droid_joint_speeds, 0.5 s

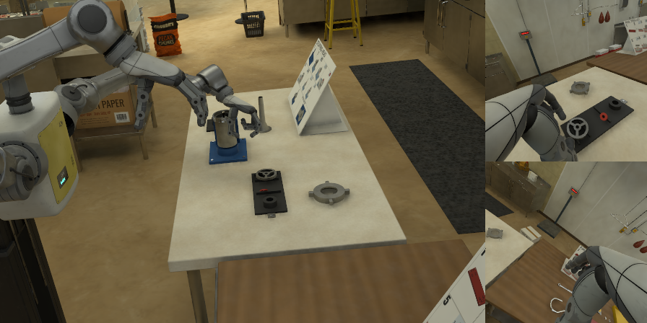R joints 1 134 28 99 123 -71 27, 524 -426 1391, 0 0 -100, 100 0 0, 104, tips 9 -10 133, 25 112 135, 7 113 135, -11 113 131. L joints 54 79 -53 118 75 -45 54, 645 266 1026, -5 -40 -91, -98 18 -3, 20, tips 16 -25 122, 17 -76 123, 6 -47 81, -11 -43 71. Torso joints 711. Base. Camera 694 -1438 1794, -3 89 -45, 100 -1 -10

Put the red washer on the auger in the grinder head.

[0.00, 0.00, 0.00, 0.00, 0.00, 0.00, 0.00, 0.00, 0.000, 0.000, 0.000, 0.000, 0.000, 0.000, 0.000, 0.000, 0.000, 0.000, 0.000, 0.000, -0.14, -0.53, 0.00, -0.18, -0.56, 0.04, 0.62, 0.83, 0.000, -0.003, 0.000, 0.002, 0.010, 0.001, 0.000, 0.000, -0.003, 0.000, -0.002, 0.000, -0.001, 0.000, 0.000, 0.000]
